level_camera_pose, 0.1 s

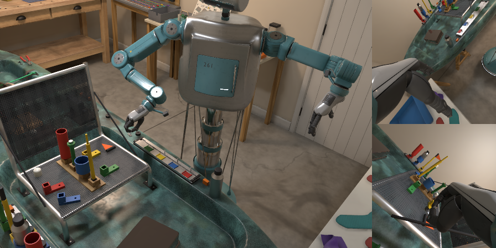R -203 957 1338, -35 92 -16, -65 -36 -67, 0, tips 18 36 106, 19 53 107, 6 44 63. L 570 711 1119, 24 95 18, 76 -30 57, 96, tips 15 12 123, 21 -106 124, 4 -106 125. Base. Camera 1066, 4 55 83, 100 -6 0
R449739584465592484435464433000t500500500i500500500m500500500 L642678530524595518576470557096t500500500i500500500m500500500 B500500500

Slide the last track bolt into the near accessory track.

R456745595461589477446458427000t501504498i501497498
